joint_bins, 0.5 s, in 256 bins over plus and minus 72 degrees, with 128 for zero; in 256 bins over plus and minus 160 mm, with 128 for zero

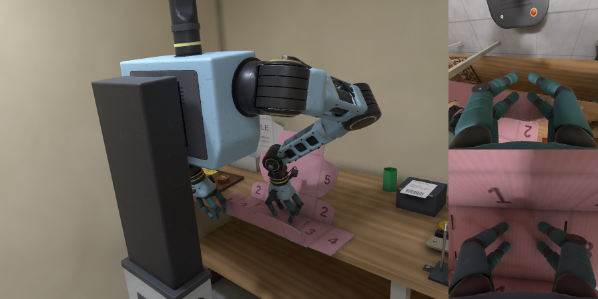R joints 74 11 -123 95 -130 56 17, 383 2 825, 25 6 -97, -1 -100 -7, 45, tips 19 -31 131, 19 31 131, -19 31 131, -19 -31 131. L joints 35 73 -101 133 11 -45 -5, 241 184 836, 25 -26 -93, 12 96 -24, 14, tips 19 15 131, 19 -15 131, -19 -15 131, -19 15 131. Torso joints 812. Base. Camera -489 -631 1410, 66 68 -31, 69 -72 -10

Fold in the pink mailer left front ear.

125 125 123 134 103 141 148 104 128 128 128 128 128 128 128 129 129 128 128 128 133 133 129 129 145 109 118 33 128 128 128 128 128 128 128 128 128 128 128 128 128 128 128 128
